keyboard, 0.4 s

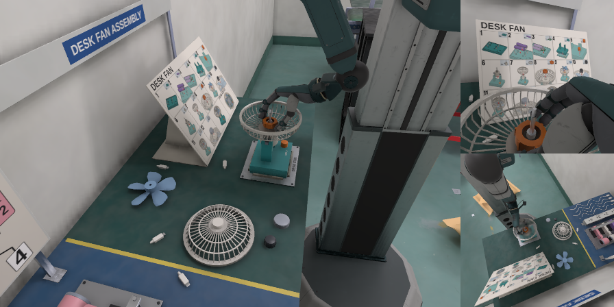R 99 452 702, -54 81 -24, -56 -14 82, 49, tips 15 15 124, 21 78 126, 4 78 126. Base. Camera 608, -2 63 78, 100 4 0

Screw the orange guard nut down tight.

> a3 f2 s2 i19 q26 l23 x1
